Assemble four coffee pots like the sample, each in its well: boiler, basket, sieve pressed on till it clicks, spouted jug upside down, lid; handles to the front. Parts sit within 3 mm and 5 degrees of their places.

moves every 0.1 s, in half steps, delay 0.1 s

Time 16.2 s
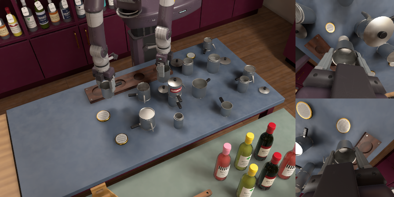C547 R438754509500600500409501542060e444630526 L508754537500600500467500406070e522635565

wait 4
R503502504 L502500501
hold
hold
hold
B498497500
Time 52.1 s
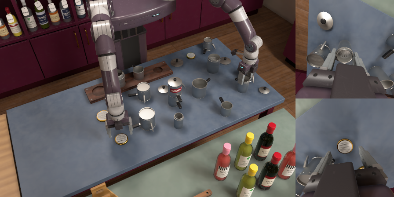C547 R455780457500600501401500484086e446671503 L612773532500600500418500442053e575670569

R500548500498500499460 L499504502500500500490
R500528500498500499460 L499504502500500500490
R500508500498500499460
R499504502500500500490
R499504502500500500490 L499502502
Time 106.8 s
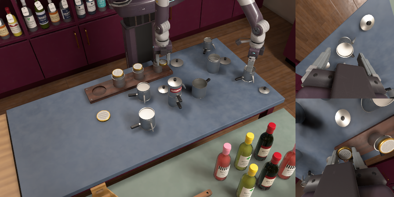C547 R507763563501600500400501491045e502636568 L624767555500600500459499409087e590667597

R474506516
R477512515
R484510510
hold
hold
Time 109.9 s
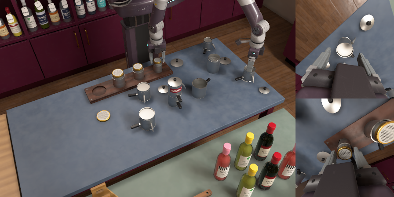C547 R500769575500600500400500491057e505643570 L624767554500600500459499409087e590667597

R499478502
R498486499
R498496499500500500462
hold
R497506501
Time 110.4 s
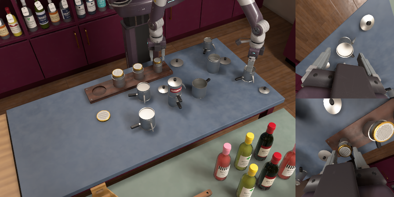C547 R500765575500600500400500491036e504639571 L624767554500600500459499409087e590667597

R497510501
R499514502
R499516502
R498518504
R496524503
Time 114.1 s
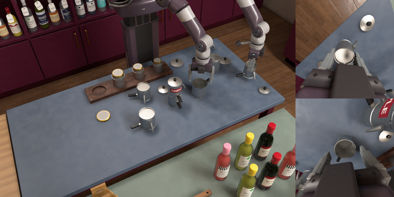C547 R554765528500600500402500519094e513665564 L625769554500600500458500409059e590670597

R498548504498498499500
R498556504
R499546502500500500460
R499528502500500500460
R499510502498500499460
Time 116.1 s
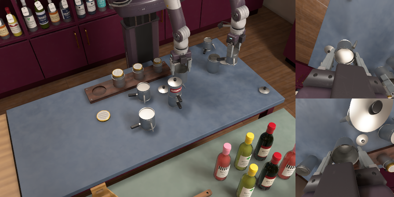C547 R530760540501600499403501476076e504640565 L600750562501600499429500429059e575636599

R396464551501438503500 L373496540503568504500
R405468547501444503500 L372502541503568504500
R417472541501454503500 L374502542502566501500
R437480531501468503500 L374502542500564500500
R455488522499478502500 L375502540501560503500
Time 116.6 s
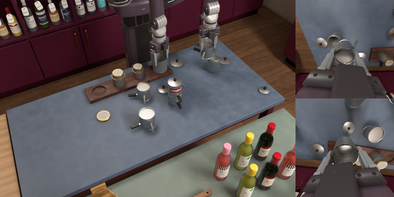C547 R502749554501600499432500426076e491625568 L564747574501600500401501486059e556626600

R465492516500482500500 L383502538501554503500
R468496515500486500500 L394502534501544503500
R471498514500488500500 L417502528501530503500
R472500515502490501500 L440502522502520501500
R473500513502490501500 L468502511
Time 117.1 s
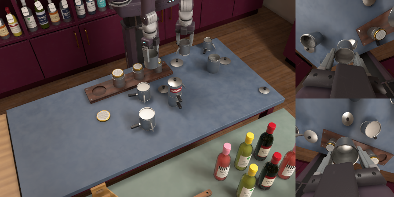C547 R492747559501600499445500416076e486621568 L537747583501600500404501529059e537623602

R476500513500490500500e490496493 L489502504499504502500
R484500510e494498495
Re498500499 L499502502500500500500
R499502502
hold
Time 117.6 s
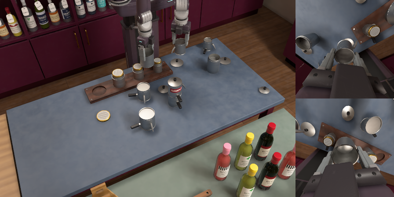C547 R487747562501600500450500413076e484620567 L533747584500600500406500534059e534623602

hold
hold
hold
R502502501
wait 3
R499500502 B500497500
B500489500
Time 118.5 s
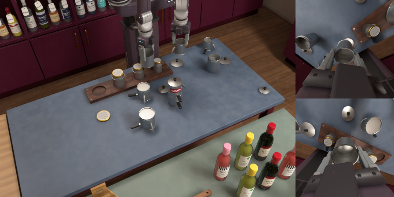C547 R487747561500600500450500413076e484621567 L532747585500600500406500534059e534623602

B500477500
B500464500
B500453500
B500445500
B500440500
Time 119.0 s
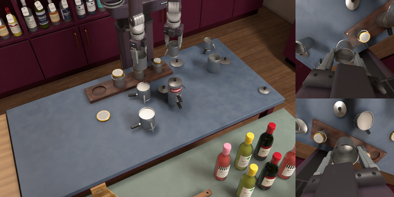C547 R475747556500600499450500413076e471621561 L520747579500600500406500534059e521623596

B501437500
B501436500
B500437500
B500441500
B500448500
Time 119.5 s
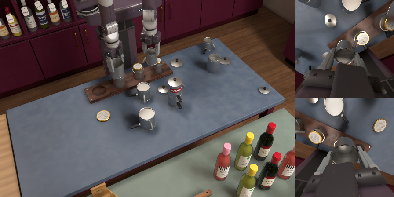C547 R447747542500600500450500413076e441621547 L493747565500600500406500534059e491623582

B500458499
L505502503 B500468500
B500480500
hold
hold
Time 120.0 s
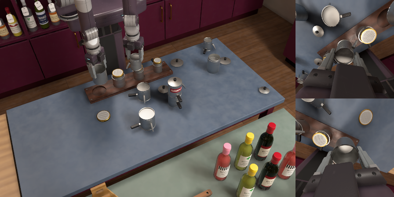C547 R425747532501600500450500413076e423621538 L471747555501600500406500534059e473623573

hold
hold
hold
hold
hold
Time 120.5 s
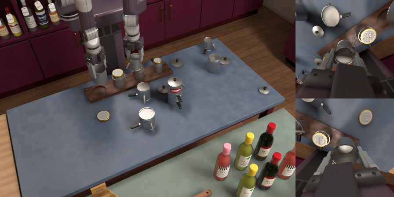C547 R426747532500600500450500413076e422621538 L471747555500600500406500534059e473623573

hold
hold
hold
hold
hold
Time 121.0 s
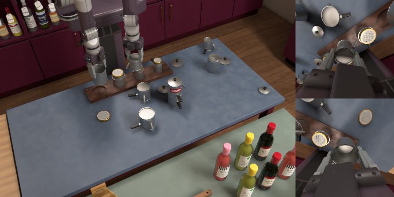C547 R426747532500600500450500413076e422621538 L471747555500600500406500534059e473623573

hold
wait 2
L503506517499500502500
L506510532
L509510536
L508510529500498500500
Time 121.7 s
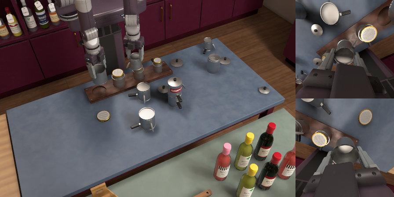C547 R426747532500600500450500413076e422621538 L471748557500600500406500534059e473623573

L503512517
L501514507
L499516502
L499516502
L500512500
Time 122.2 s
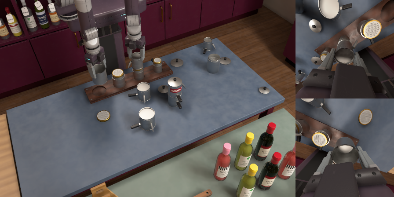C547 R426747532500600500450500413076e422621538 L473752562500600500406500533059e474626573

L499508502
L500504500
hold
hold
hold
L501514503
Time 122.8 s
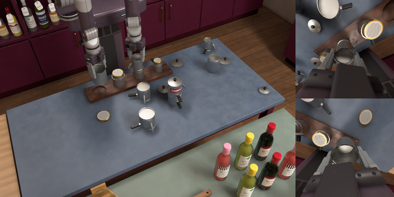C547 R426747532500600500450500413076e422621538 L473753562500600500406500533059e474627573

L501524503
L501520503
hold
hold
hold
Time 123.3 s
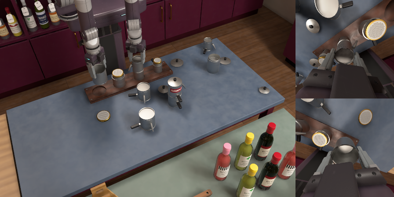C547 R426747532500600500450500413076e422621538 L473757562500600500406500533059e474631573

L499502502
L500504500
L500504500
R499504502 L501504503500500500520
R499522502
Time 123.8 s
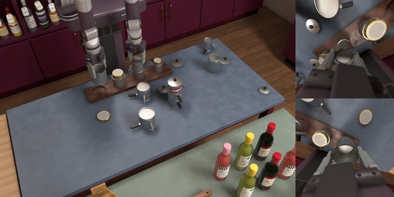C547 R426747532500600500450500413076e422621538 L473757562500600500406500533059e474631573

R499546502
R500568500
R500580500
R499572502
R501552503 L499498502
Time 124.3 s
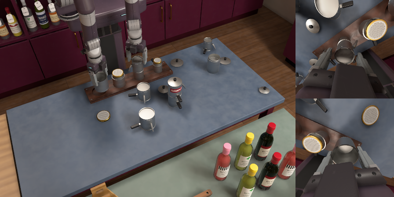C547 R426762532500600500450500413076e426634531 L473757562500600500406500533079e474631573

R501526503500500500500 L499484502
L501468503
R499502502 L510460503
L522458504500500500503
L552474508500496500500
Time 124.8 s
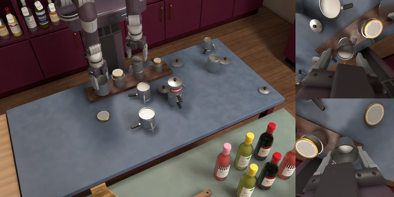C547 R426767532500600500450500413076e428641529 L474750562499600500406500533079e475626575

L581492511501494498507
Re499498502 L606504515501492498500e584500497
L621510518500490500512e597506503
R500500500e504500496 L629514519500488500500e558508509
L631518520501486498503
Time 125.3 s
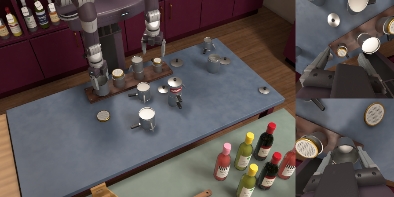C547 R426768532500600500450500413076e428641529 L499748565499600500404499527091e493623578

L632520521500486500500
L633522519500486500500
L631522520501486498500
L628524521502486496500
L629524519500486496500
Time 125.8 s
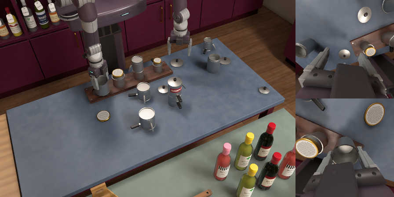C547 R426767532500600500450500413076e428641528 L533753569498600500401498514094e517629584

L629522519500486496500
L629522519501486498500
L627522518501488498500
L619522517502490496500
L604520516500492496500
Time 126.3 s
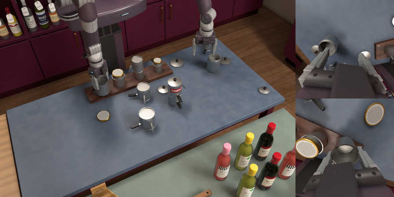C547 R426767532500600500450500413076e428641528 L566759573498600500400498503094e535641592

L577516511499494497500
L552512508
L527508504501498498500
hold
hold
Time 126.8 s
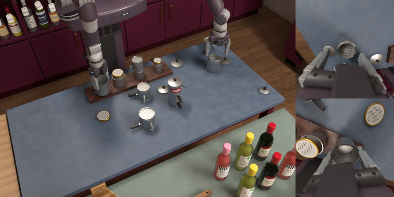C547 R426767532500600500450500413076e428641528 L582762575499600500400499499094e543650595

hold
hold
hold
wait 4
R486504511499500502500
R471508517
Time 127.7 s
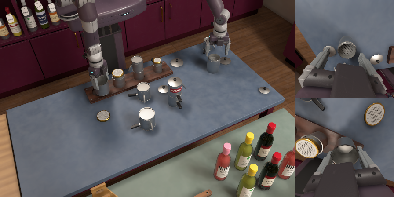C547 R426767532500600500450500413076e428641528 L582762575499600500400499499094e543651595

R468510520
R473510518
R483510512
R493512505
R499514502
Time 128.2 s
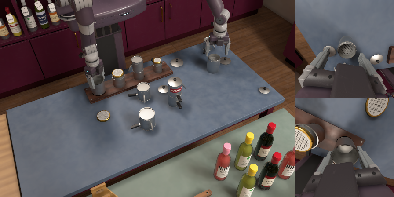C547 R420770536499600500450499413076e425644526 L582762575499600500400499499094e543651595

R499516502
R497516501
R497512501
R499506502
R499502502
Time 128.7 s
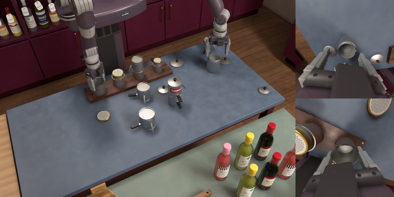C547 R420773536499600500450499413076e426648525 L582762575499600500400499499094e543651595

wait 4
R497500501
hold
hold
hold
R499502502
hold
R499504502
R499506502
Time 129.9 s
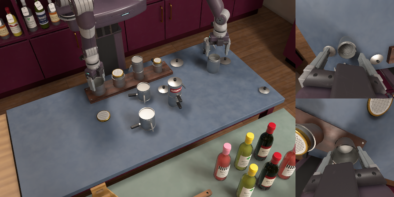C547 R420773536499600500450499413076e426648525 L582762575499600500400499499094e543651595

R499506502
R499506502500500500517 L497504501
L491520500
L484538501
R498502499 L488544501
L495538502
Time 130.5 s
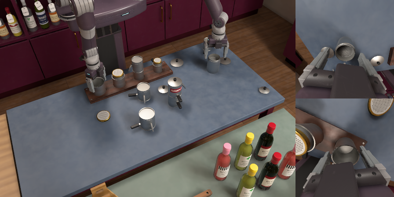C547 R420774537499600500450500413093e426649525 L580767575499600500400499499094e543653594

L497522501
hold
hold
hold
R499502502 L499500502499500497460
L499502502498500499460
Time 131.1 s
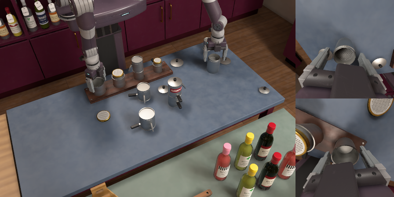C547 R419774536499600500450500413093e426649525 L579771575499600500400499499094e544657594

L497502501500500500460
L497502501500500500490
R499492502 L497502501500500500490
R499476502 L499502502500500500490
R496460500
